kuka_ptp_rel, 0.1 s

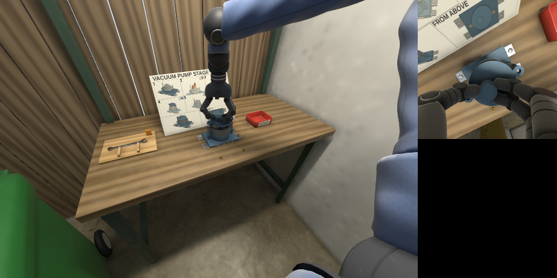R joints 135 33 -126 112 -70 29 -85, 705 -196 112, 1 -4 -100, -37 -93 3, 21, tips 0 -23 158, 15 21 161, -15 21 161. Torso joints 498. Base. Head -13 39. Camera 140 -24 474, 76 -17 -63, -22 -98 0

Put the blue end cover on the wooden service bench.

PTP_REL {A1 0.19, A2 -0.01, A3 0.08, A4 -0.10, A5 -0.18, A6 0.25, A7 -0.12}
GRIP(6.3)
